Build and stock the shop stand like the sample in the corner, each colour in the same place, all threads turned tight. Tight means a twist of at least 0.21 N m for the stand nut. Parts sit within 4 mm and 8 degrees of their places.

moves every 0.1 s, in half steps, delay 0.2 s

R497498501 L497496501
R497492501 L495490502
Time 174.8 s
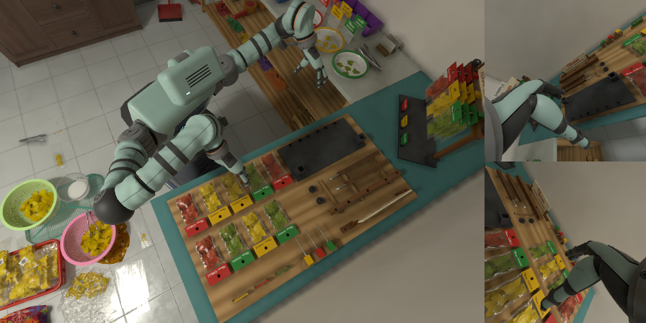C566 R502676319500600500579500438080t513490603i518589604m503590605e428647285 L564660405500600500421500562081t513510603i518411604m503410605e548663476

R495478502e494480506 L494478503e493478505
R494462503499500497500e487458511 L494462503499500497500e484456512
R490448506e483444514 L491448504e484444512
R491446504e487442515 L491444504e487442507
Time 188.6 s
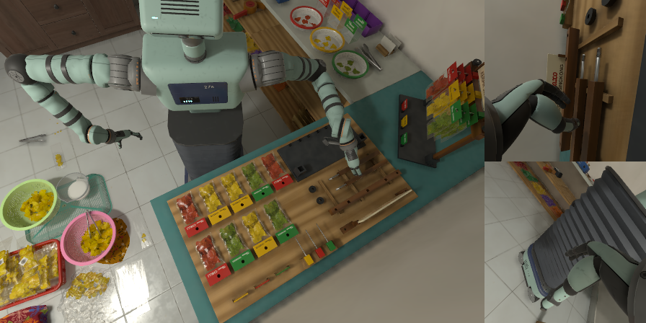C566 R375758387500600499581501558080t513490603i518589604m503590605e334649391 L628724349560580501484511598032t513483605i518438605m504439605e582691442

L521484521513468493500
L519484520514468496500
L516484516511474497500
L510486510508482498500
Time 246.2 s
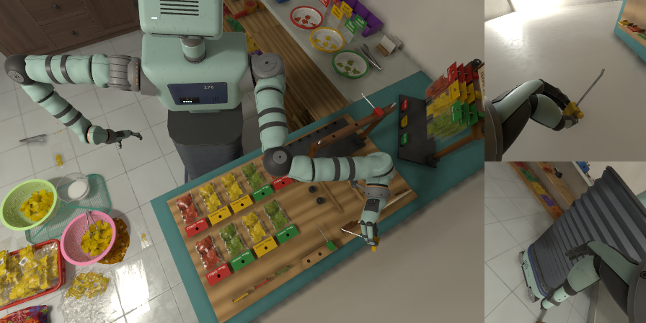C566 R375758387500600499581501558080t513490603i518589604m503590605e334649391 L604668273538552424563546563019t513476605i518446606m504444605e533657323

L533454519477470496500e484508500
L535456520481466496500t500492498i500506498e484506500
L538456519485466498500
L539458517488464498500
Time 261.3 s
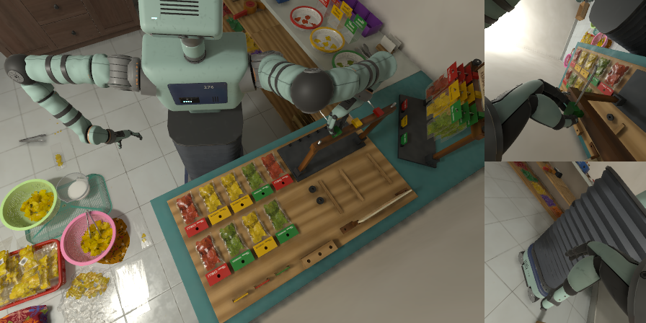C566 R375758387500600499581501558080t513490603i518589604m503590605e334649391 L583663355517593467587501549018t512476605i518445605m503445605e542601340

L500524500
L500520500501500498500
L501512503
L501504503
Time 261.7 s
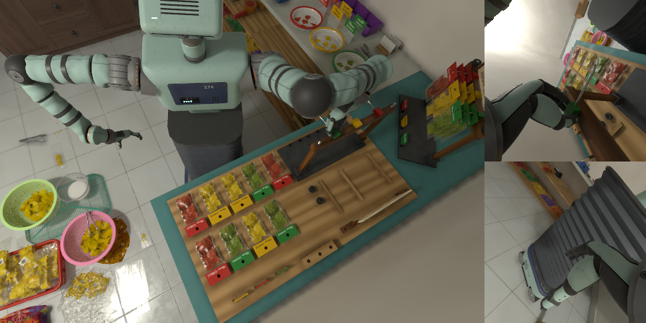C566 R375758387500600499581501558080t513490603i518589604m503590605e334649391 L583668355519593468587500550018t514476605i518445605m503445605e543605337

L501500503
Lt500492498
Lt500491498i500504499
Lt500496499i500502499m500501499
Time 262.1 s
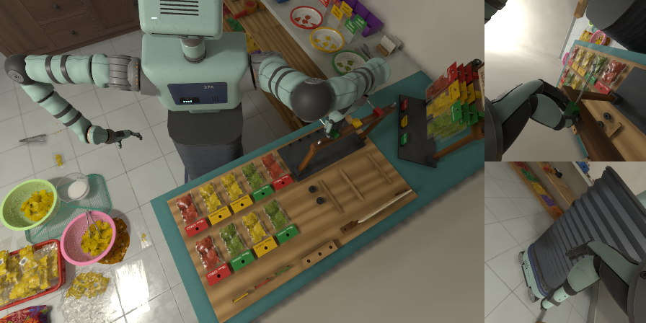C566 R375758387500600499581501558080t513490603i518589604m503590605e334649391 L583668355519593468587500549018t514476605i518445605m503446605e543605337

Lt501500500i500500501m500501500
Lt500501500i500499500m500499500
Lt500502500i500498500m500498500
Lt500502500i500497500m500497500
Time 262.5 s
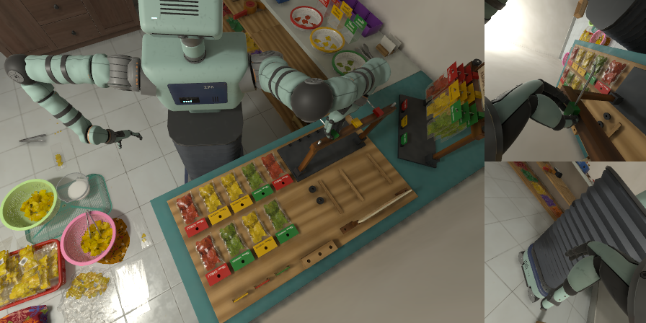C566 R375758387500600499581501558080t513490603i518589604m503590605e334649391 L583668355519593468587500549020t513478605i518445605m503445605e543605337

Lt500503500i500496500m500497500
L502484501t500506500i500490500m500493500
L502458501i500489500
L517454494496492500500t500495499i500502500m500502500
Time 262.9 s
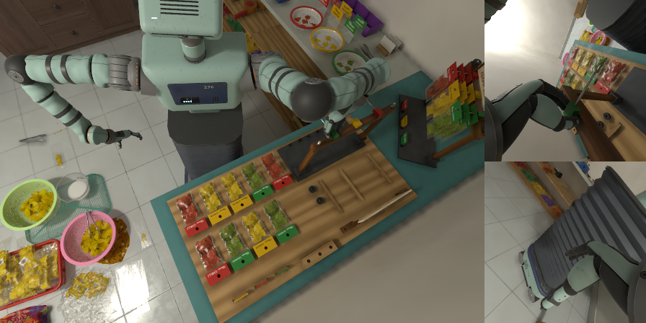C566 R375758387500600499581501558080t513490603i518589604m503590605e334649391 L583667355519593468587500549027t513481605i518441605m503441605e543604338

L547476478491480500500t500488498i500509499m500506499
L572496465487472499500t499494500i500505500m500505500
L583508459484466500500i500504500m500503500
L583514457482464499500t500499500i500501500m500501500
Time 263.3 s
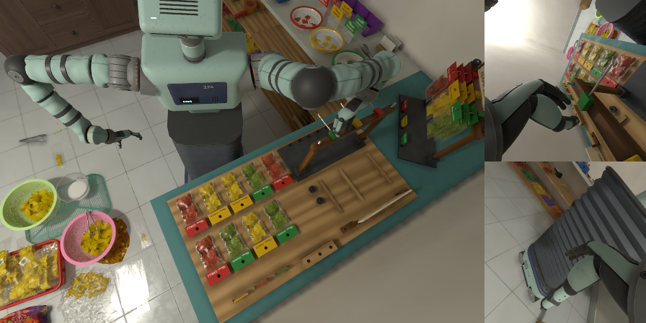C566 R375759387500600499581501558080t513490603i518589604m503590605e334649391 L592662350523591465580503560019t513475604i518443605m503443605e545599342

L579514457483466497500t500501500i500501500m500501500
L574514459485466498500i500501500m500501500
L570514457485464498500
L567516455487462499500
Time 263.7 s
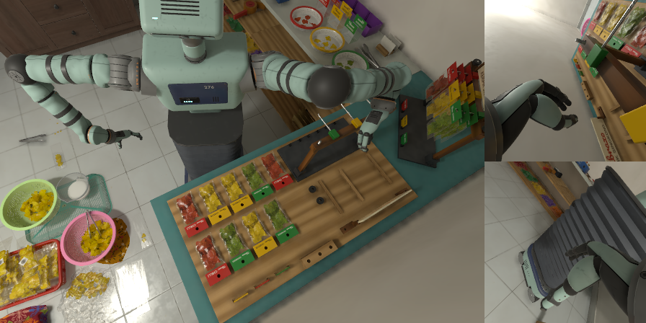C566 R375758387500600499581501558080t513490603i518589604m503590605e334649391 L610665340532587462562511578019t513476604i518444605m503444605e554602343

L563518457489462499500
L558522457490464497500e504530481
L553524459489464499500
L547528462491462500500
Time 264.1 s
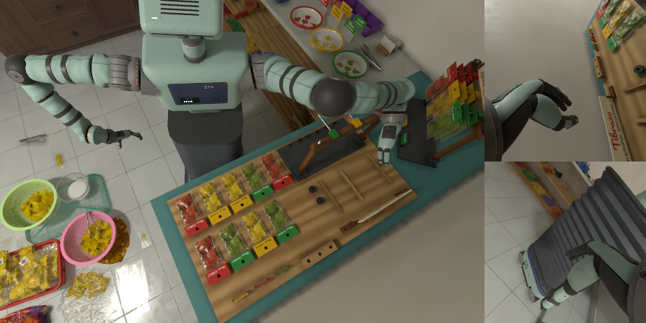C566 R375758387500600499581501558080t513490603i518589604m503590605e334649391 L624669330542584466539517590019t513477604i518445605m503445605e556608340

L540534465496460500500
L535538467497462501500
L532540467498462503500
L528542470500462504500
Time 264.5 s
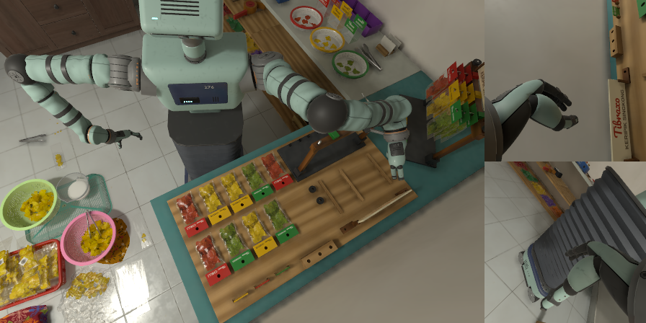C566 R375758387500600499581501558080t513490603i518589604m503590605e334649391 L634678321551583477508522597019t513477604i518445605m503445605e554618334

L526542471502464508500
L523544472505464512500
L523546472506466515500
L524548474506468517500e502538492
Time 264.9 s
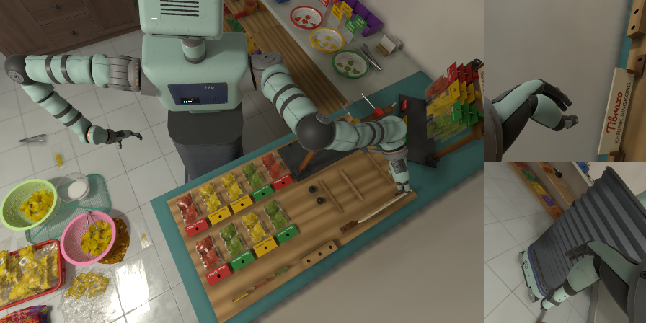C566 R375758387500600499581501558080t513490603i518589604m503590605e334649391 L639686315549587491484520597019t513477604i518445605m503445605e550629328

L524550477507472520500
L526550482507474525500
L525552484507478529500
L523546488506482526500
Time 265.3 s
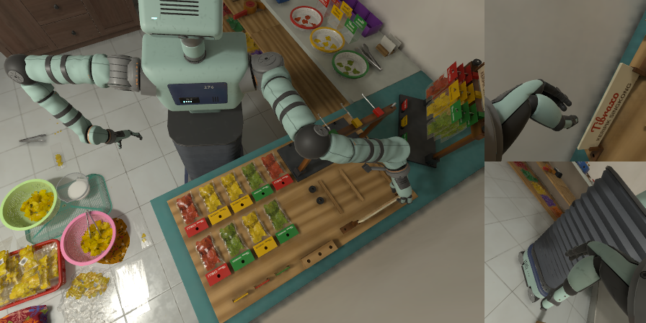C566 R375758387500600499581501558080t513490603i518589604m503590605e334649391 L644698310535594505460510591019t513477604i518445605m503445605e554636328

L517534491503488520500
L511520497500492512500
hold
hold
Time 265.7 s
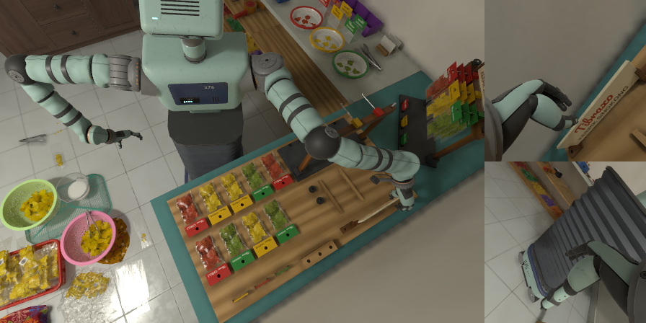C566 R375758387500600499581501558080t513490603i518589604m503590605e334649391 L648706308519598511450500587019t513477604i518445605m503445605e561641331

L499496502
hold
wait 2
L499498502
hold
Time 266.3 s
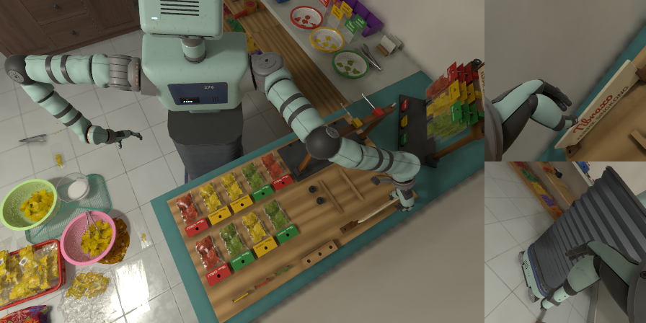C566 R375758387500600499581501558080t513490603i518589604m503590605e334649391 L647707308519598510450500587019t513477604i518445605m503445605e562641331

L500498500
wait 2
L498516503499502502500
L498536503
L501542503
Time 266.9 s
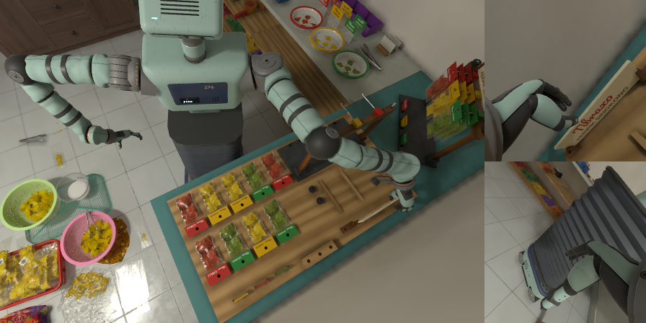C566 R375758387500600499581501558080t513490603i518589604m503590605e334649391 L647707307518598510450500587019t513477604i518445605m503445605e562643331

L501544503t500498500i500502500m500502500e503546499
L499536502i500501500m500501500
L499526502t501494498i500503499m500502499
L499512502t500496500i500504500m500504500
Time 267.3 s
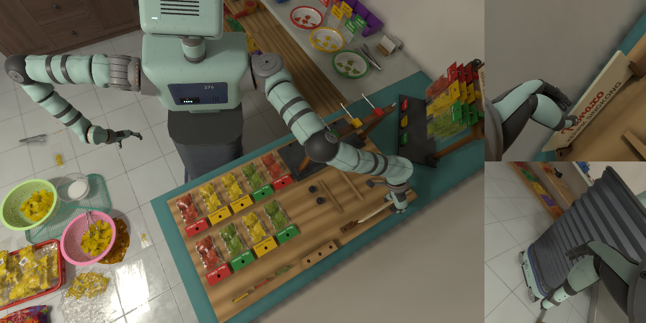C566 R375758387500600499581501558080t513490603i518589604m503590605e334649391 L647717308518598510451500587018t513476604i518446605m503446605e562651331

L499502502
Lm500504501
Lt500497500i500504500m500504500
Lt500496500i500504500m500505500
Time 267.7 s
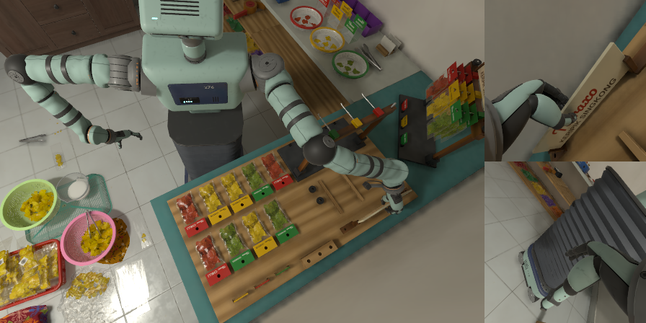C566 R375758387500600499581501558080t513490603i518589604m503590605e334649391 L647720307518598510451500587010t513472604i518449605m503449605e562652331

Lt500496500i500504500m500505500
Lt500496500i500505500m500505500
Lt500501500i500505500m500500499
Lt500497499i500501499m500502499
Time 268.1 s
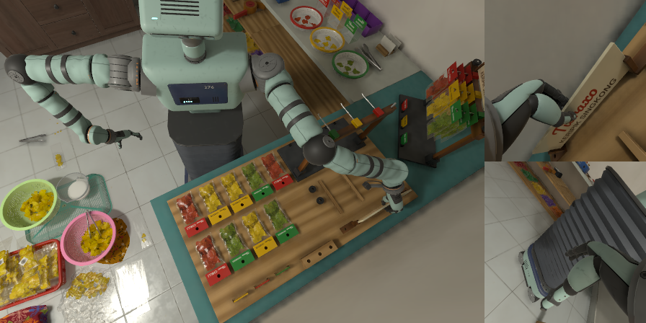C566 R375758387500600499581501558080t513490603i518589604m503590605e334649391 L647720307518598510451500587004t513470605i518453605m503453606e562652331

Lt501492497i500502498m500503498
L501494503t501489497i500503498
L501476503
L501456503m501503499
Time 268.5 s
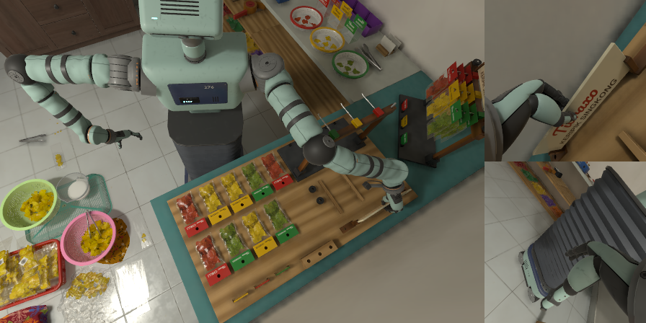C566 R375758387500600499581501558080t513490603i518589604m503590605e334649391 L647720307518598510451500587003t513469604i518454605m503454605e562652331

L501432507t500492497i499505498
L501416519498502499500i499506498
L503420548496504500500m500504498
L508432576493506501500e515434518
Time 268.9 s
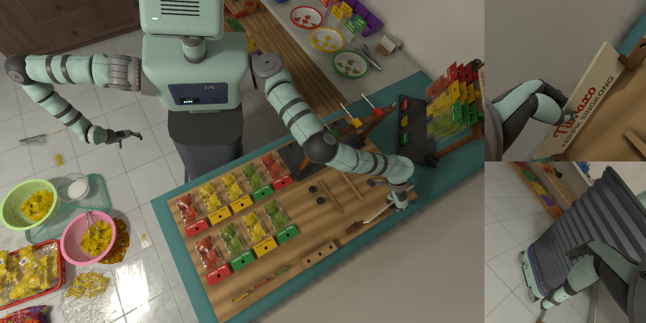C566 R375758387500600499581501558080t513490603i518589604m503590605e334649391 L647709308518598510451500587002t513468604i518453605m504454606e561643330

L509438590491508500500e523436524
L506440591491508500500e523438529
L502442591490508501500
L498440590490508501500
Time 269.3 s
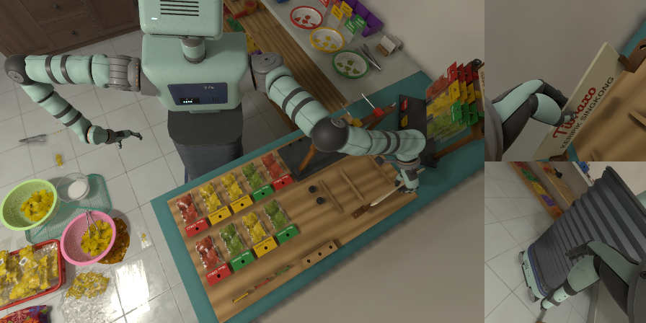C566 R375758387500600499581501558080t513490603i518589604m503590605e334649391 L649694324519598503456506589002t513468604i517454605m503455605e565629335

L491438589492508502500
L486434586494508503500
L480432581495508502500
L473428572496508503500
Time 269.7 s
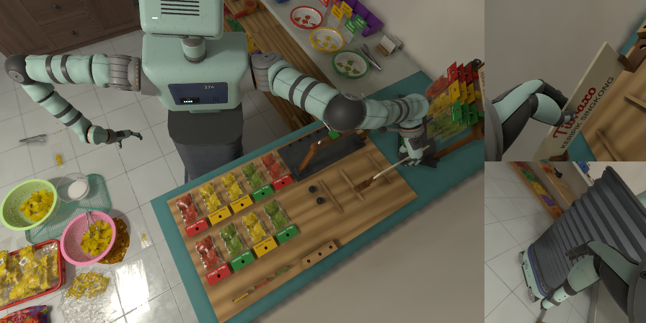C566 R375758387500600499581501558080t513490603i518589604m503590605e334649391 L647679345518598494462513591002t513469604i517454605m503455605e570616344

L464424565
L454422557502502501500
L445420545504500500500
L436422533507498499500
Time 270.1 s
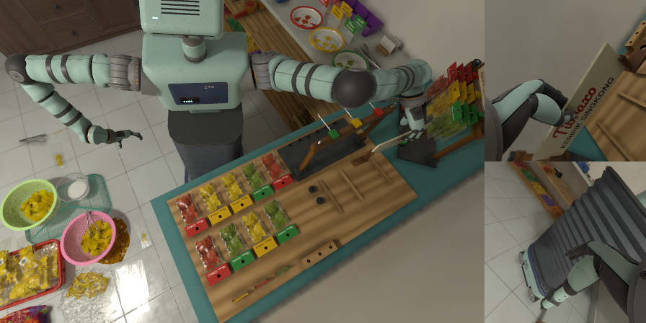C566 R375758387500600499581501558080t513490603i518589604m503590605e334649391 L641666358517598492465514593002t513469604i517454605m503455605e567604351

L426428522510496499500
L419434514512494500500
L414448507513492498500
L411462503511490497500e401498468
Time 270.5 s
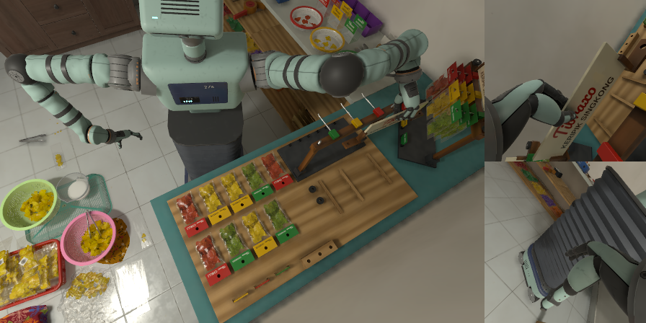C566 R375758387500600499581501558080t513490603i518589604m503590605e334649391 L626650365519598497463509592002t513469604i517454605m503455605e552596347

L424476501510490499500
L444488501507492499500
L474496501504496500500
hold
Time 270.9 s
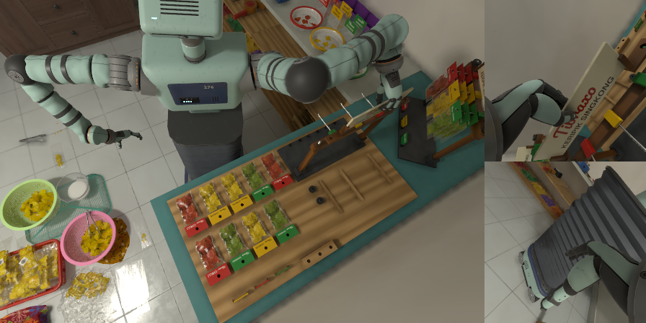C566 R375759387500600499581501558080t513490603i518589604m503590605e334649391 L608643365521598506456504590002t513469604i517454605m503455605e534597341

hold
L503498504
hold
L499500502500502500500
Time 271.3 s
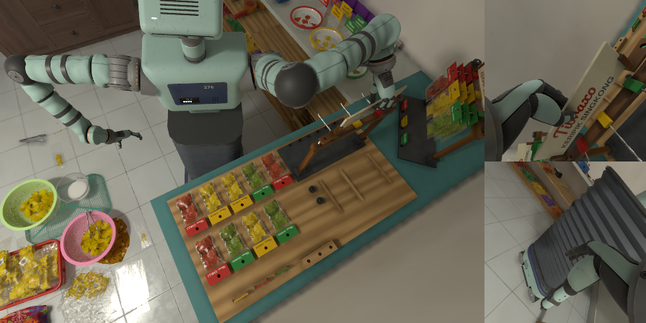C566 R375758387500600499581501558080t513490603i518589604m503590605e334649391 L606643365521598508455502589002t513469604i517454605m503455605e533598341

L498506503498504499500
L500508504496506500500t499493498i500505498
L502508505
L502506505498504499500
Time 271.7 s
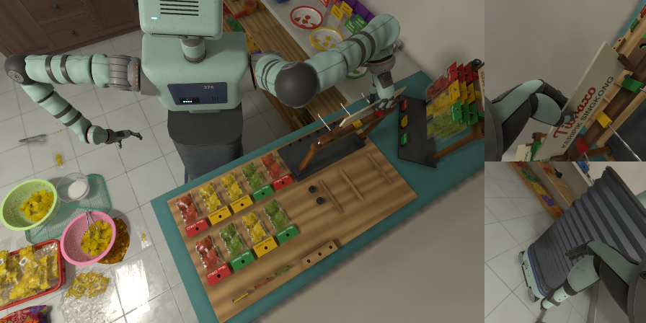C566 R375758387500600499581501558080t513490603i518589604m503590605e334649391 L605644365521598506458504591002t513469604i517454605m503455605e534597341

hold
hold
hold
L500498500502496501500
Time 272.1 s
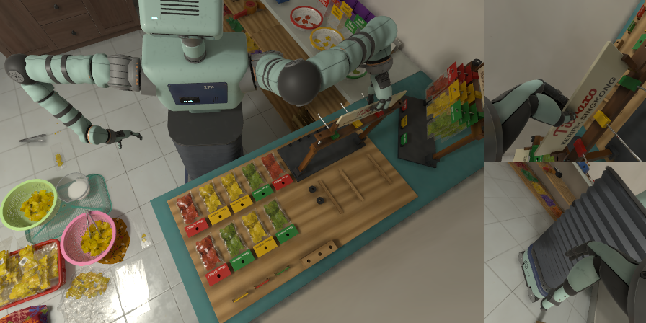C566 R375758387500600499581501558080t513490603i518589604m503590605e334649391 L605645366522598505460505591002t513469604i518454605m503455605e534597341

L500498500503494499500
L502498501503492499500
L502496501503492499500
hold
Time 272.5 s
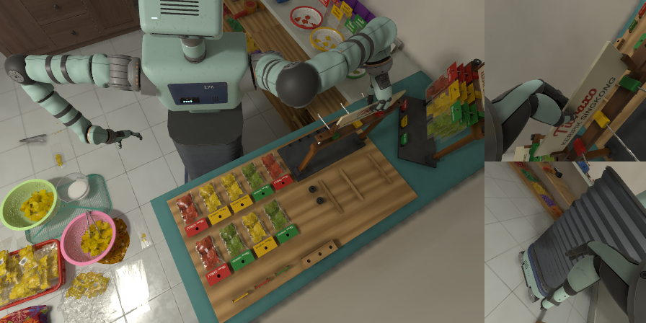C566 R375758387500600499581501558080t513490603i518589604m503590605e334649391 L605645365522597507457504590002t513469604i518454605m503455605e533599340

hold
hold
hold
Lt501492497m500504498
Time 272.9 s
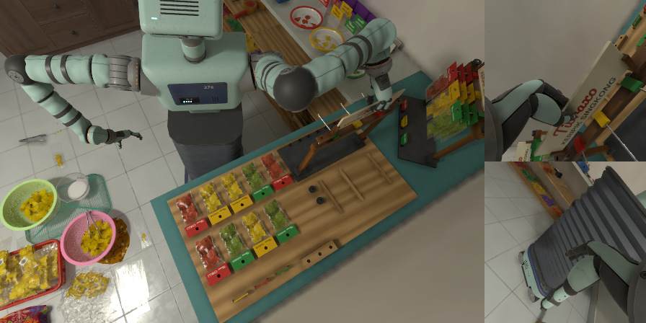C566 R375758387500600499581501558080t513490603i518589604m503590605e334649391 L605645365522597508454503589002t513469604i518454605m503455605e532599339

L503498502
hold
hold
hold
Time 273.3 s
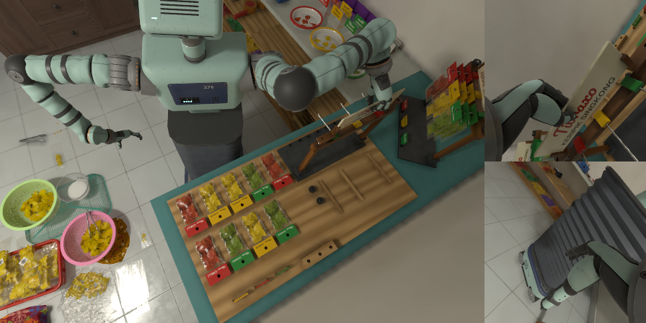C566 R375758387500600499581501558080t513490603i518589604m503590605e334649391 L606645365522597508454503589002t513469604i518454605m503455605e533599339

L501504503500502500500
L501510503499504502500
L501512503
L501512503
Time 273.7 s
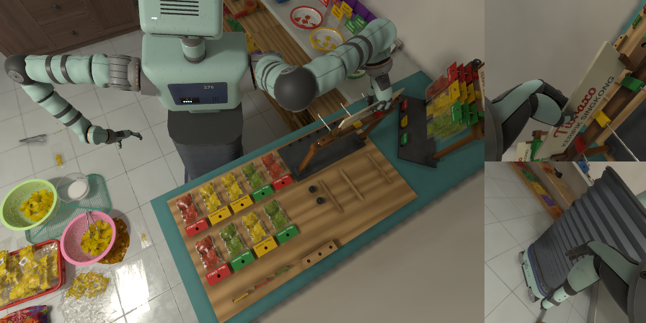C566 R375758387500600499581501558080t513490603i518589604m503590605e334649391 L606646365522597508455503589002t513469604i518454605m503455605e533599339

L501506503
hold
hold
hold
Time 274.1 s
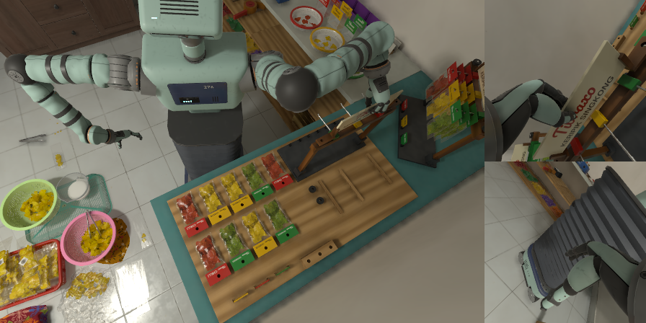C566 R375759387500600499581501558080t513490603i518589604m503590605e334649391 L605648365521597507456503590002t513469604i518454605m503455605e534600339

L503494502
L503486504
L503488504
hold
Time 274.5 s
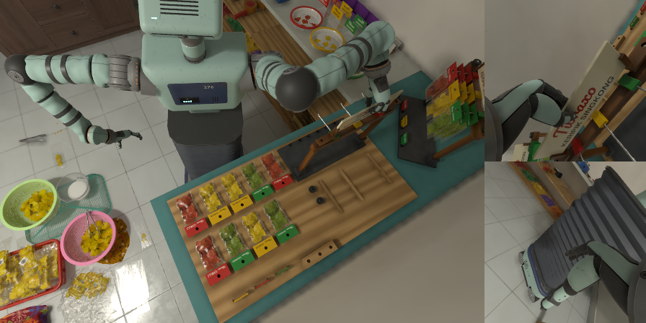C566 R375758387500600499581501558080t513490603i518589604m503590605e334649391 L606647365521597508456503590002t513469604i518454605m503455605e534599340

hold
hold
L502500501502504501500
L500504500503506499500
L501508503
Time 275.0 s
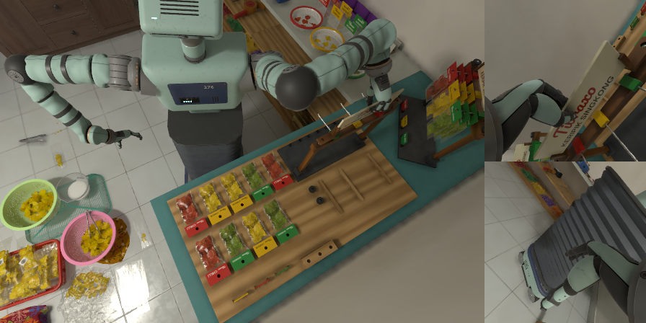C566 R375758387500600499581501558080t513490603i518589604m503590605e334649391 L606646365521597508456502590002t513469604i518454605m503455605e534599340

L501508503
L501504503
hold
hold
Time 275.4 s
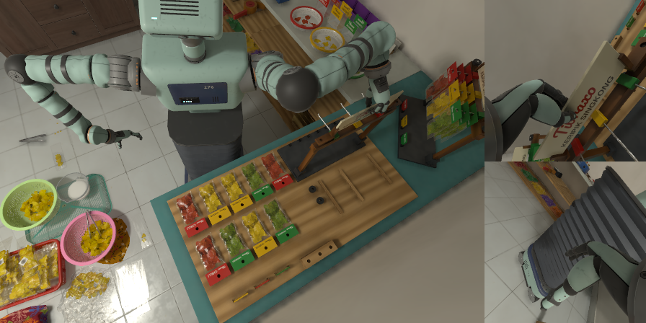C566 R375758387500600499581501558080t513490603i518589604m503590605e334649391 L605648365522597508458502591002t513469604i518454605m503455605e534600339

L501490503
L501480503
L501484503
hold
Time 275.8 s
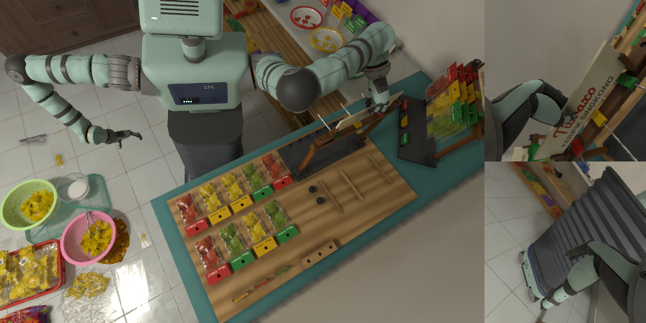C566 R375758387500600499581501558080t513490603i518589604m503590605e334649391 L605647365522597508458502591002t513469604i518454605m503455605e533599340

hold
L503502502499500502500
L503508502
L503510502
